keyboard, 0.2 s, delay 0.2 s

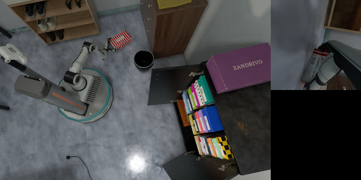R -392 1959 1235, 74 50 45, -53 1 85, 136, tips 22 -18 172, 30 152 173, 5 152 174, -18 159 166, -40 150 144. Base. Camera 1987, -5 96 29, 100 5 0

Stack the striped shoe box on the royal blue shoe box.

> d1 r22 x2 thumb -1 -2 0 little 0 -1 1
